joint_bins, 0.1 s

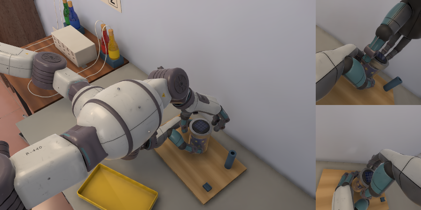R joints -37 127 67 85 71 -57 54, 923 -402 127, 0 -1 -100, 97 -24 1, 82, tips 21 7 153, 34 110 155, 9 110 155. L joints 104 -17 -84 54 -4 -73 161, 923 -411 51, 71 -56 -43, -62 -79 1, 57, tips 22 -24 153, 30 -100 155, 6 -103 154. Torso joints 279. Camera 588 -840 809, 26 62 -74, 92 -39 0

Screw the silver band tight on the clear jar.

125 126 132 122 149 136 88 176 128 128 128 128 128 128 128 128 128 128 128 128 127 128 128 128 91 128 128 128 128 128 128 128 128 128 128
